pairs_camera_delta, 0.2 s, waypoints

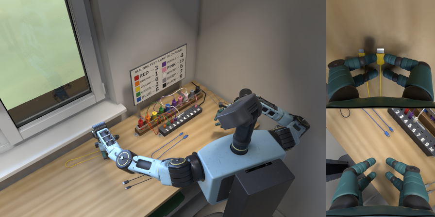R 315 78 1520, -49 63 61, -1 -70 71, 21, tips 19 -18 131, 19 19 131, -19 19 131, -19 -18 131. L -330 267 1591, 1 71 70, 42 64 -65, 10, tips 19 13 109, 19 -14 109, -19 -12 109, -19 12 109. Base. Camera 1294, -2 -71 -70

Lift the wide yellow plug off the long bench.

R: position x=+0 y=+0 z=+1 rotation rx=+0.2 ry=+0.1 rz=+0.1 grip=-1 index index_x=+0 index_y=+0 index_z=+0 | L: position x=+0 y=+1 z=+1 rotation rx=-0.2 ry=+0.0 rz=-0.1 grip=+3 thumb thumb_x=+0 thumb_y=+2 thumb_z=+0 index index_x=+0 index_y=-1 index_z=+0 middle middle_x=+0 middle_y=+8 middle_z=+0 ring ring_x=+0 ring_y=-7 ring_z=+0 | base forward=+0 left=+0 turn_left=+0.0
